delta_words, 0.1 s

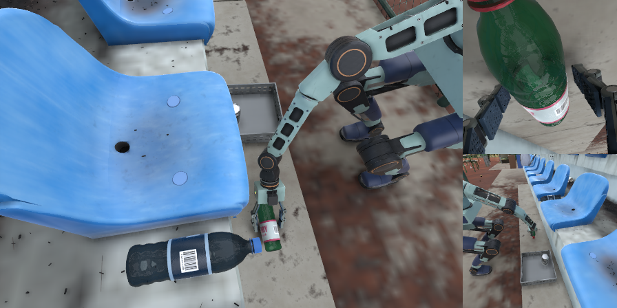R 170 929 169, 7 79 -61, 99 2 15, 86. Camera 1049, 3 89 45, 100 -3 0

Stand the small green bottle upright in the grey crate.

R right 0 tipaway 0 close 29
